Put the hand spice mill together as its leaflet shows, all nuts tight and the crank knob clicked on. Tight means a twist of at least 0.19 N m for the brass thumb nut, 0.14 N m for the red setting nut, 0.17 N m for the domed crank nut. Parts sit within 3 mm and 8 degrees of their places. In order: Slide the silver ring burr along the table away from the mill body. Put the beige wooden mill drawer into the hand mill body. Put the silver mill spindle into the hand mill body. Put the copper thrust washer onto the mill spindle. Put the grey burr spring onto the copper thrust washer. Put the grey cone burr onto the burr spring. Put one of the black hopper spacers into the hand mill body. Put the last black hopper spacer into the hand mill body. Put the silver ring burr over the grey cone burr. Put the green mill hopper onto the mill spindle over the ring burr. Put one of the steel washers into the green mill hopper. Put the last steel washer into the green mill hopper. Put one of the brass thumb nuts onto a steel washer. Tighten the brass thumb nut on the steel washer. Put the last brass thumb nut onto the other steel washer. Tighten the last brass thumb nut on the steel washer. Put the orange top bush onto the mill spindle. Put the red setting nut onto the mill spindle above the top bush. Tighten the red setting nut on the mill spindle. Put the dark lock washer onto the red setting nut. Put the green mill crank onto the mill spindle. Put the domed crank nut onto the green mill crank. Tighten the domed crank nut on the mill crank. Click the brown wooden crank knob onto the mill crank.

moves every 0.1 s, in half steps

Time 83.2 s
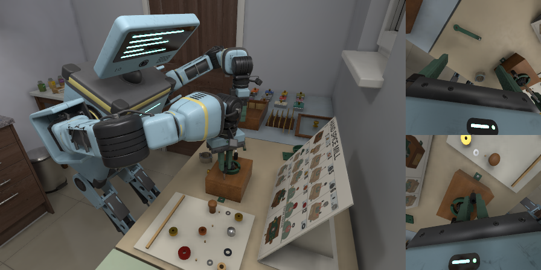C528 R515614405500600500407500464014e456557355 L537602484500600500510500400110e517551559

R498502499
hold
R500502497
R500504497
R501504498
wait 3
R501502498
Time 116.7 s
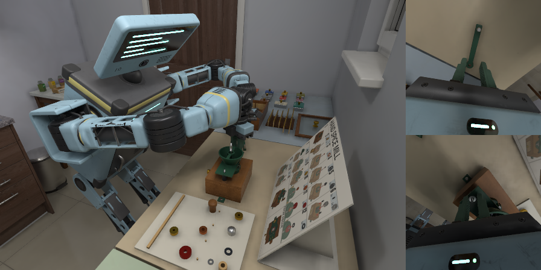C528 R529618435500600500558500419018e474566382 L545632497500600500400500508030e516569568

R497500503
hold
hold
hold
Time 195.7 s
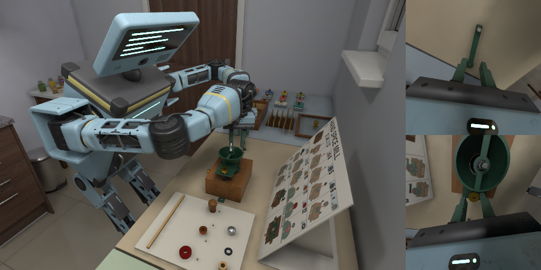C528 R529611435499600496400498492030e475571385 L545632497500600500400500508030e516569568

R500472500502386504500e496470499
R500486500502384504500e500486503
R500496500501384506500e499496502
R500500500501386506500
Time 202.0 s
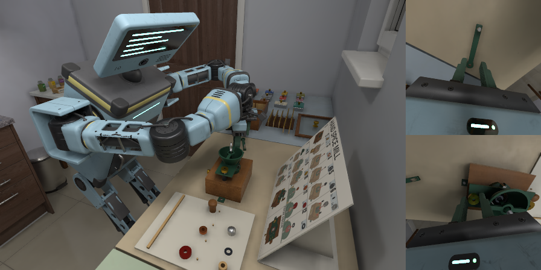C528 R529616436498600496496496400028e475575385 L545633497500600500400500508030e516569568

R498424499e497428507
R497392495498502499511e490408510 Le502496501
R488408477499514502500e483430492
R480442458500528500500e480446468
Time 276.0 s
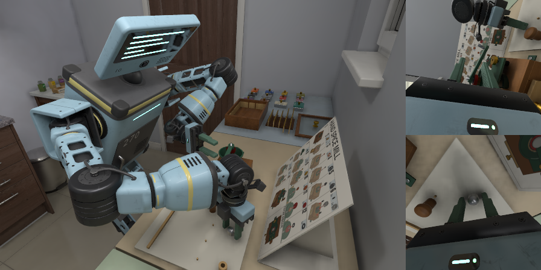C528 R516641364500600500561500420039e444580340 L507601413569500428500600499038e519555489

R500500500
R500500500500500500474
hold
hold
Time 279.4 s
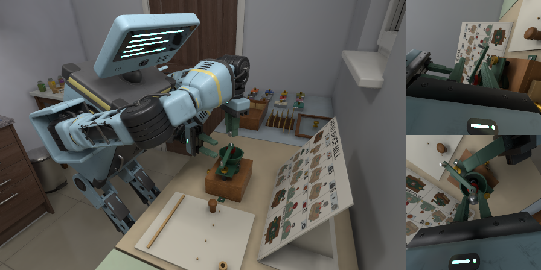C528 R521590420501600500452501587023e466555371 L507601413569500428500600499038e519555489

hold
hold
L508508491
L517516483
L524522473501502498500
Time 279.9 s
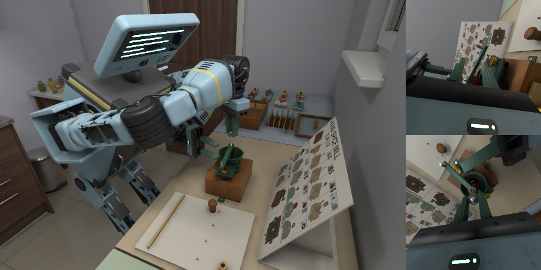C528 R521590420501600500452501588023e466555371 L509603411569500428500600499038e519556488

L528520469
L527512470
L523502475
L515490484e499486504
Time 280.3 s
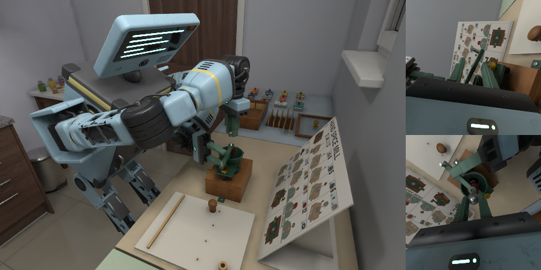C528 R521590420501600500452501588023e466555371 L515605405569499427501600500038e520558488

L507484495
L500488500
R500498500 L500494500
hold
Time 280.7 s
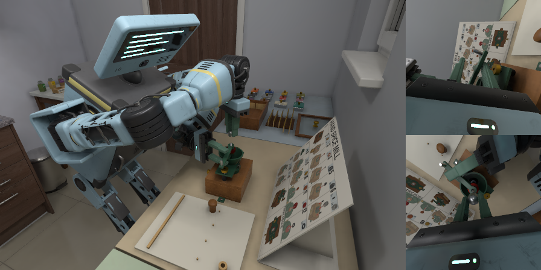C528 R521590420501600500452501588023e466555371 L515603404569500427500600500038e519556489

hold
L500500500500500500462
hold
hold
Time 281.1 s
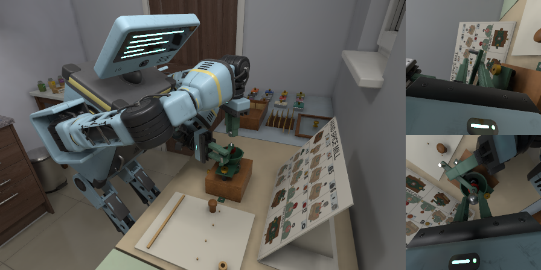C528 R521590420501600500452501588023e466555371 L515603404569500427500600500016e519556489

hold
hold
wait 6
L500500500500498500500
L502500501
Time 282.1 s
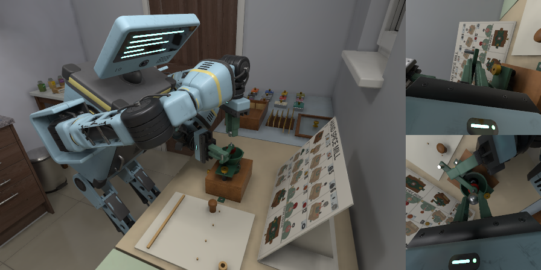C528 R521590420501600500452501588023e466555371 L515603404569500428500600500008e519556488

L503500500500498500500
hold
L500500500
hold
R500502500
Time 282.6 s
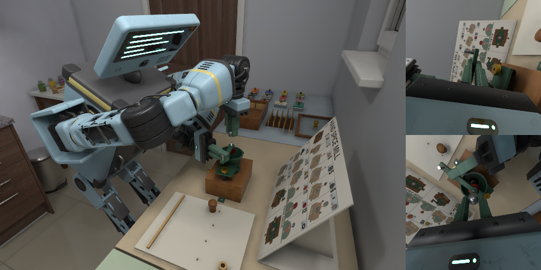C528 R521590420501600500452501588023e466555371 L516603404570500428500600500008e519556488

R500514500
R499526502
R499532502500498500500
R500530500
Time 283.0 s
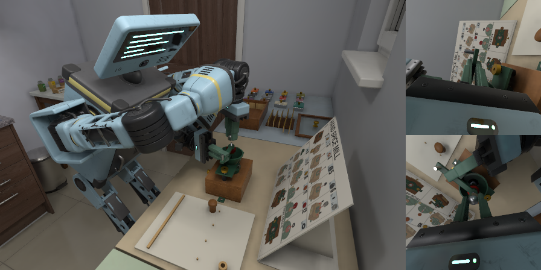C528 R521595420501600500451501587023e467558370 L516603404570500428500600500008e519556488

R500524500
R500518500
R499514502e497502495
R499512502e497502495
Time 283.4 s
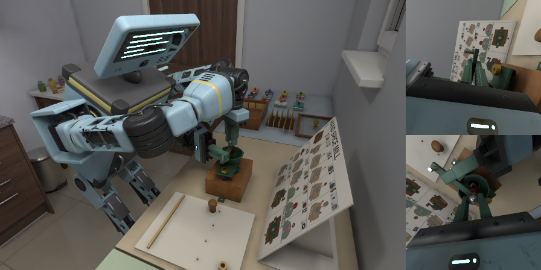C528 R521599420501600500451501587023e467560369 L516603404570500428500600500008e519556488

R500506500e498498499
R500506500502500501500
hold
hold
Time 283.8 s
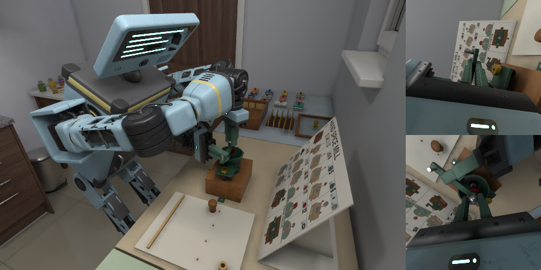C528 R521599420501600500451501587023e466560369 L516603404570500428500600500008e519556488

R499506502
R496504502
R497504500
R497504497
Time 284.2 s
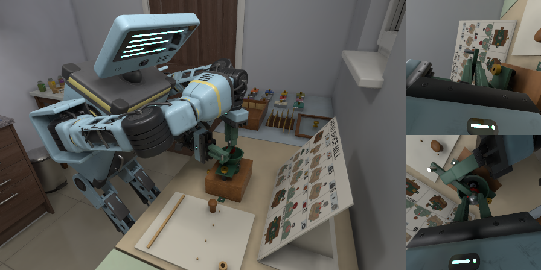C528 R521599420501600500451501587023e466560369 L515603404570500428500600500008e519556488

hold
R500504497
R501504498
R503504500
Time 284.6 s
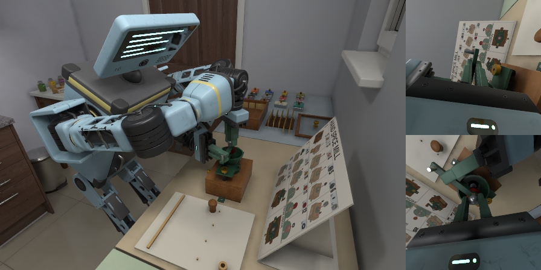C528 R521599420501600500451500587023e466560368 L516603404570500428500600500008e519556488

hold
R501504498
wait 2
R503504500
hold
R503504503
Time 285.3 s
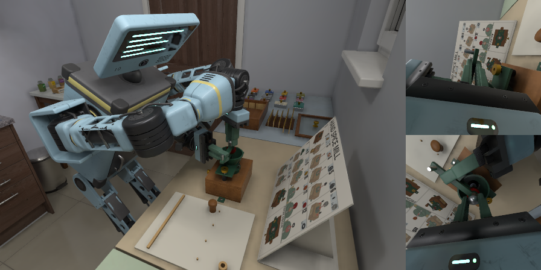C528 R522599420500600500451500587023e467560369 L516603404570500428500600500008e519556488

R502504504
R500504503
R497504503
R496504502
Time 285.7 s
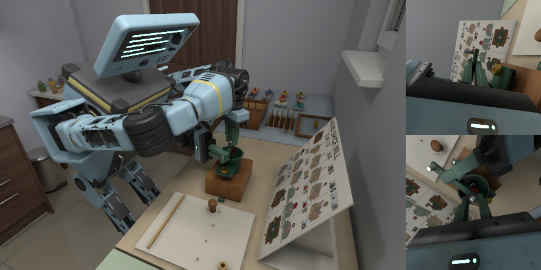C528 R522599421501600500451501587023e467560369 L516603404570500428500600500008e519556488

hold
R497504500
hold
hold
R496504502
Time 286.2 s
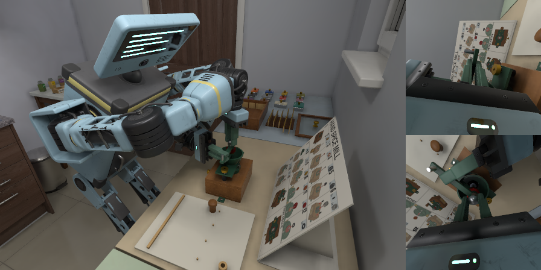C528 R521599421501600500451501587023e466560369 L516603404570500428500600500008e519556488

hold
R496504499
R495504496
R497504495
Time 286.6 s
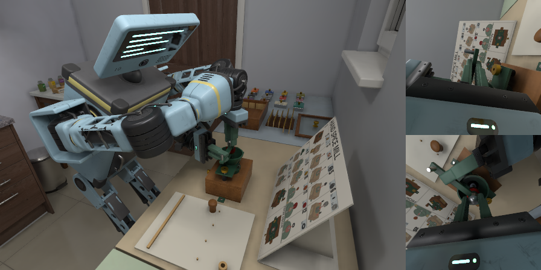C528 R521599421502600500451501587023e466560368 L515603404570500428500600500008e519556488

R499504494
R503504497
R504504498
R504504498
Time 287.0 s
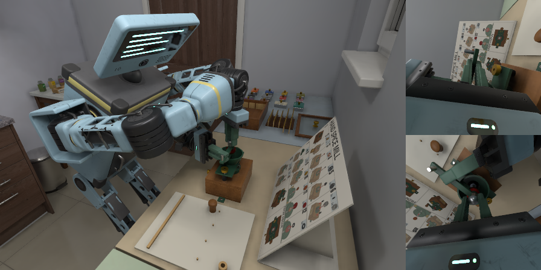C528 R521599420501600501451500587023e466560369 L516603404570500428500600500008e519556488

R503504497
hold
hold
R503504500
R504504501
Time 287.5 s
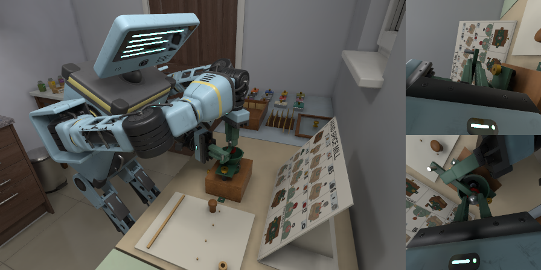C528 R522599420500600501451500587023e467560369 L516603404570500428500600500008e519556488

R503504503
R502504504
R499504504
hold
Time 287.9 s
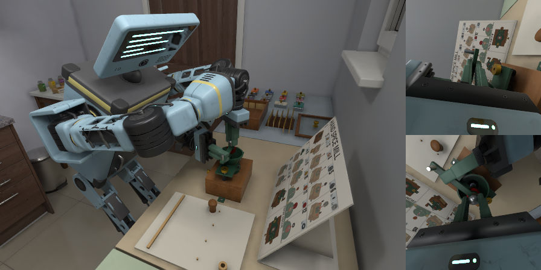C528 R522599421501600500451501587023e467560370 L516603404570500428500600500008e519556488

R495504503
hold
R496504502
hold
hold
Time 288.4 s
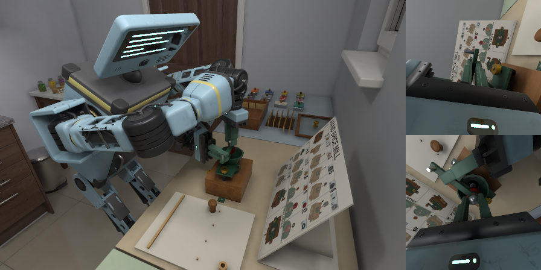C528 R521599421501600500451501587023e467560369 L516603404570500429500600500008e519556488

R497504500
R498504499
hold
R498504499
R500504497
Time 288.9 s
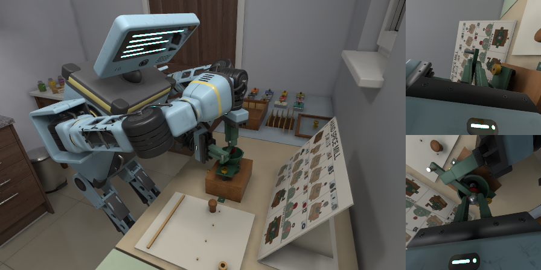C528 R521599421501600500451500587023e466560369 L516603404570500428500600500008e519556488

hold
hold
R501504498
hold
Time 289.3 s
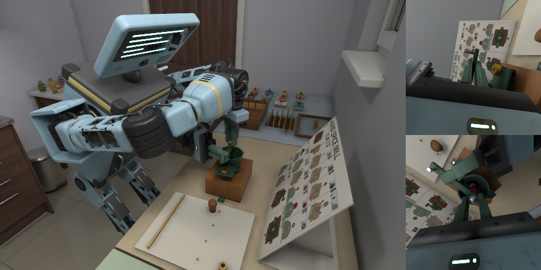C528 R521599420501600501451500587023e467560369 L516603404570500428500600500008e519556488

hold
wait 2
R502504501
hold
hold
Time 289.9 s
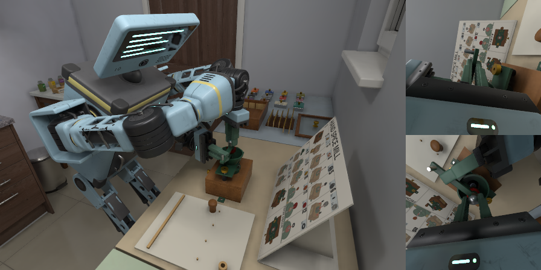C528 R522599421500600500451500587023e467560369 L516603404570500428500600500008e519556488

R499504502
hold
hold
R497504500
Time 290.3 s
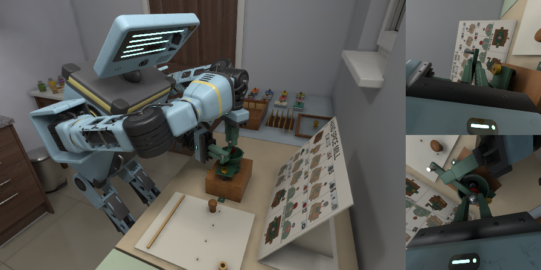C528 R521599421501600500451500587023e467560369 L516603404570500428500600500008e519556488

hold
hold
hold
R500502500502548501500
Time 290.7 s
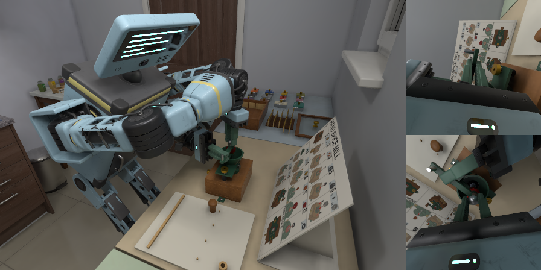C528 R521599421501600500454501589023e467560369 L516603404570500428500600500008e519556488

R500502500502596501500e497488500
R500502500502616501500
R500502500500618500500e496482502
R498502499502616501500
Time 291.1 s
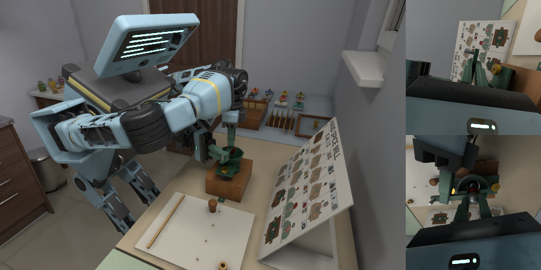C528 R521599421501600500536500593023e466557369 L516603404570500428500600500008e519556488

R498502499502618501500
R500502500502620501500e496486502
R500502500500618503500
R500502500499618502500
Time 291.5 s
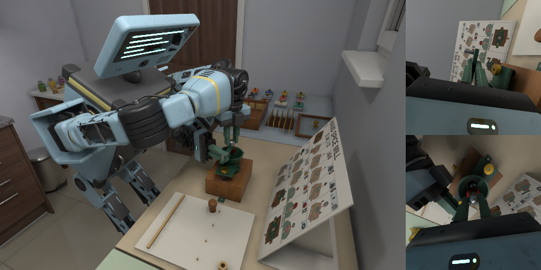C528 R521599421501600500594499533023e465555369 L516603404570500428500600500008e519556488

R498502499500618500500e496484502
R498502499500618500500
R498502499502616501500e495480503
R498502499502618501500
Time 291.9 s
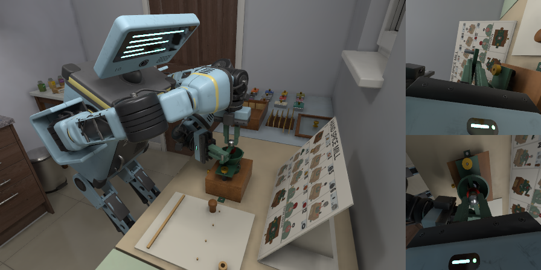C528 R521599421501600500586499450023e464551370 L516603404570500428500600500008e519556488

R498502499502618501500e495482503
R498502499502618501500
R499502502502616501500e494478508
R499502502502618501500
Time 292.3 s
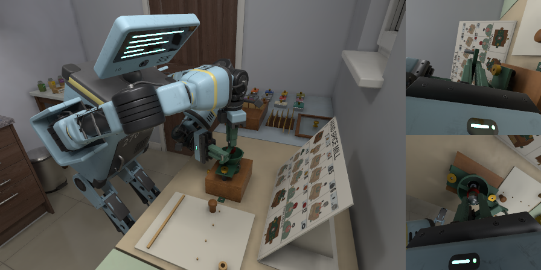C528 R521599421501600500517500402023e463547371 L516603404570500428500600500008e519556488

R499502502502618501500e494478508
R498502499502618501500
R500502500502618501500e494476511
R500502500500618500500 L502500501
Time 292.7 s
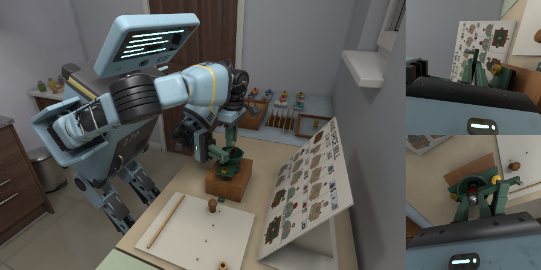C528 R521599421501600500436501423023e461542373 L516603404570500428500600500008e519556488

R499502502500618500500e491474514
R498502499500618500500
R498502499500618500500e490474515
R500502500500616500500
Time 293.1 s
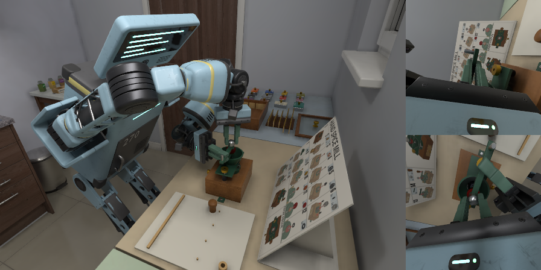C528 R521599421501600500400501499023e460537376 L515603404570500428500600500008e519556488

R500502500500610500510e491472521
R500502500500570500500
hold
hold
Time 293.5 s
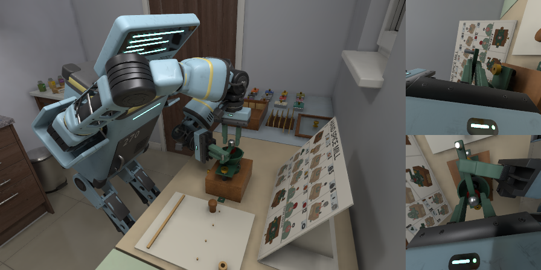C528 R521600421501600500408501540033e458533379 L516603404570500428500600500008e519556488

hold
R500500500
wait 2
R500502500500454500500
R500504500500406500500e507522482
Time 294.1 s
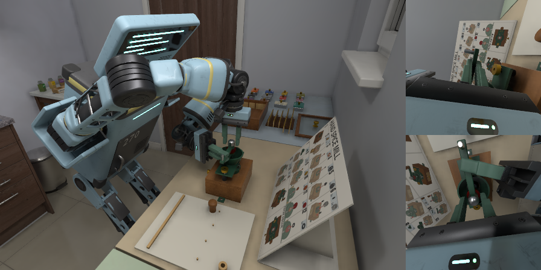C528 R521600421501600500404501528033e459534378 L516603404570500428500600500008e519556488

R500504500500386500500
R500500500500386500500
R500500500500386500500e509524486
R500500500500386500500
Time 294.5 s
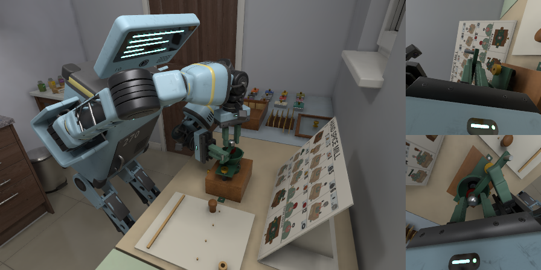C528 R521600421501600500415501447033e461540374 L516603404570500428500600500008e519556488

R500500500499384502500
R500500500499386502500e508524491
R500500500500386500500
R500500500500386500500e505520491
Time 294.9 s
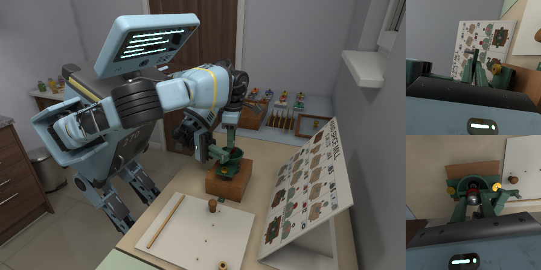C528 R521600421501600500483500401033e462545371 L516603404570500428500600500008e519556488

R500502500500384500500
R500500500500386500500e505518494
R500500500500384500500
R500500500498386499500e505516497
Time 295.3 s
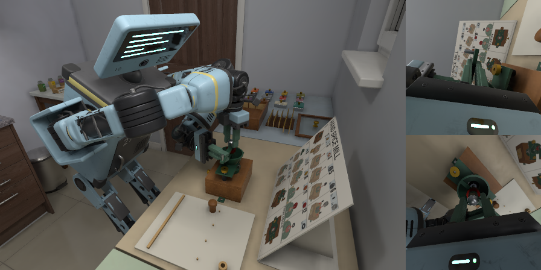C528 R521600420501600500562500422033e463550370 L516603404570500428500600500008e519556488

R500502500500384500500
R500500500500386500500e505518497
R502500501500386500500
R499498502498386499500e506514499
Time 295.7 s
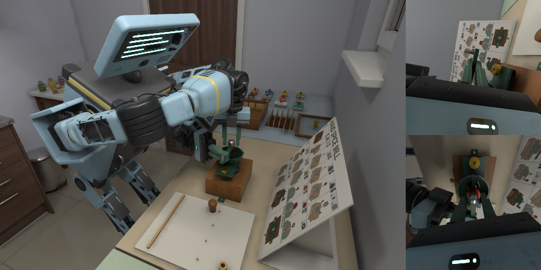C528 R521600420501600500600499495033e465554369 L516603404570500428500600500008e519556488

R499500502498384499500
R500500500500386500500e503508500
R501502498500386500500
R500500500500386500500
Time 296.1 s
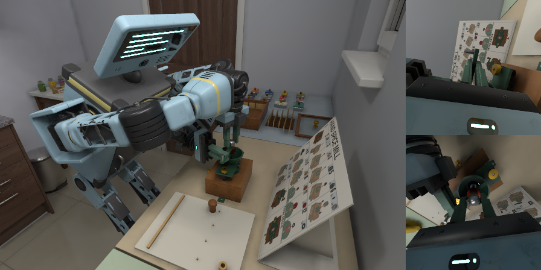C528 R521600420501600500570499572033e465556369 L516603404570500428500600500008e519556488

R500500500500386500500e506512502
R500498500498386499500
R500500500498386499500
R499500502500394500479e503510500
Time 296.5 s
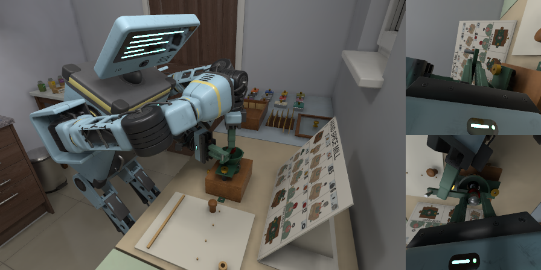C528 R521600421501600500492500600033e466560369 L516603404570500428500600500008e519556488

R500500500500434500500
R500500500500474500500
hold
R500500500500508500500
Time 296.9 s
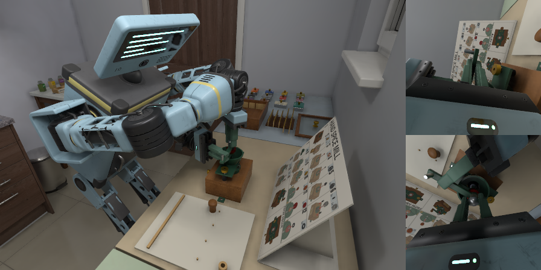C528 R521600420501600500463500593024e466560369 L516603404570500428500600500008e519556488

R500500500500548500500
R500502500500590500500e497490500
R500502500500610500500
R500502500500614500500e496488499
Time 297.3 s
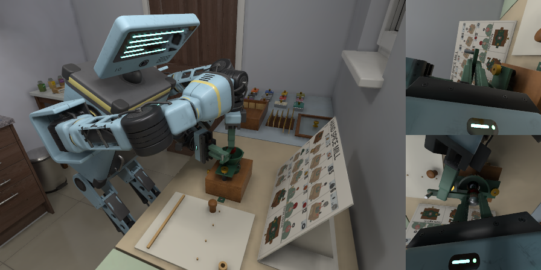C528 R521600421501600500516500599024e466559369 L516603404570500428500600500008e519556488

R500502500500616500500
R500502500502614501500e496484502
R500502500502614501500
R501502498500616500500
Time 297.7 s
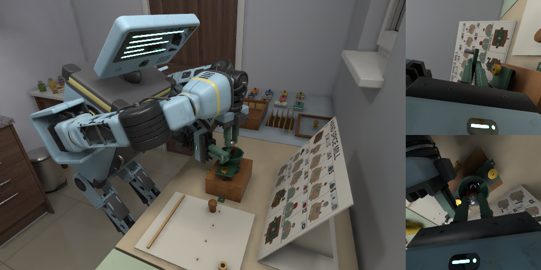C528 R521600421501600500585499553024e465556369 L516603404570500428500600500008e519556488

R501502498500614500500e496484502
R500502497500616500500
R498502499500616500500e495480503
R498502499500616503500
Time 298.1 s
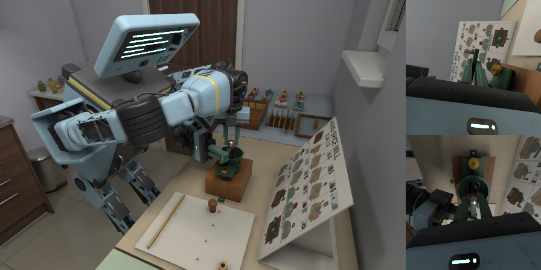C528 R521600421502600500596499471024e464552369 L515603404569500428500600500008e519556488

R498502499500614503500e495484503
R498502499499614502500
R498502499500614500500e493478505
R498502499502616501500
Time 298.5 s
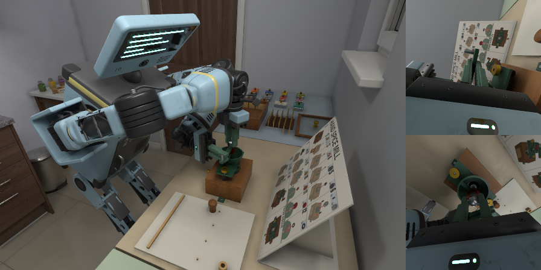C528 R522600421501600500542499409024e463548370 L515603404570500428500600500008e519556488

R498502499502614501500e492476507
R497502500502616501500
R497502500500614500500
R497502500500614500500e494478511
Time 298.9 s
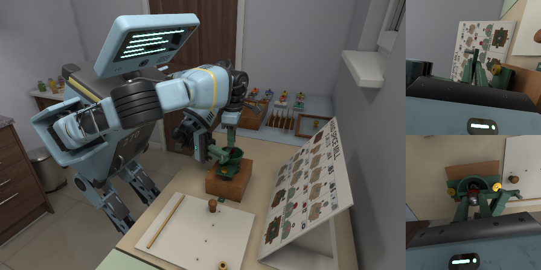C528 R521600420501600500460500408024e462544372 L515603404570500428500600500008e519556488

R499502502502616501500
R499502502502616501500e493474515
R499502502502614501500
R499502502500614500500e492472517
